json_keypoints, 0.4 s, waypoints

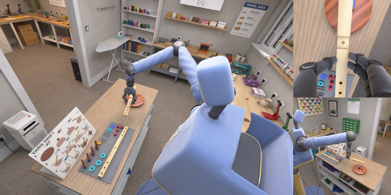R 729 -268 179, -1 -2 -100, -85 -52 2, 28, tips 0 -25 175, 15 25 178, -15 25 177. Base. Camera 89 475 1093, 40 -65 -65, -78 -61 13
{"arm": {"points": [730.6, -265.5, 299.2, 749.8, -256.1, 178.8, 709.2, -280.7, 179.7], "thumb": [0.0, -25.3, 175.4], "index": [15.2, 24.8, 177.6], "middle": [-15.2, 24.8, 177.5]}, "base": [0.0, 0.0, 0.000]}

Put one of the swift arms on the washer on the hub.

{"arm": {"points": [804.2, -374.0, 283.5, 817.9, -369.4, 163.3, 790.3, -387.4, 163.9], "thumb": [0.0, 2.4, 163.5], "index": [15.2, 2.8, 169.6], "middle": [-15.2, 1.8, 168.6]}}
